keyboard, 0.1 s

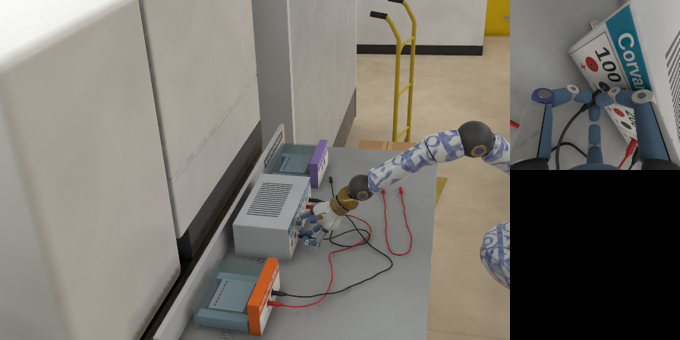R 67 1065 1576, -67 72 17, -14 -35 93, 8, tips 0 -14 132, 7 6 129, -12 6 132. Base. Camera 1109, -3 47 88, 100 7 0

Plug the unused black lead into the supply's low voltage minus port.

> a1 j1 x8 thumb 0 1 -1 index -2 -1 -1 middle 2 -1 -2
